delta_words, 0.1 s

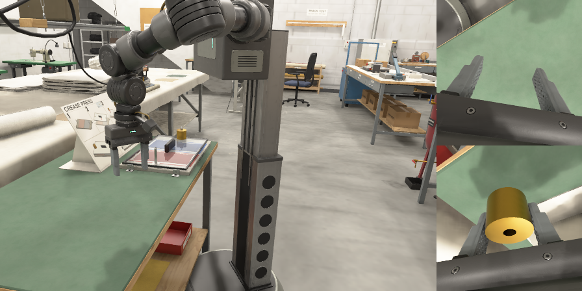R -531 479 1781, -15 94 -31, 90 0 -44, 51. L -224 346 836, 0 100 0, -78 0 -62, 69. Base. Camera 553, 1 31 95, 100 -3 0

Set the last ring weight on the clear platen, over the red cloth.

R right 50 up 22 near 17 tipaway 0 close 10 L right 1 near 1 tipaway 0 B500500500
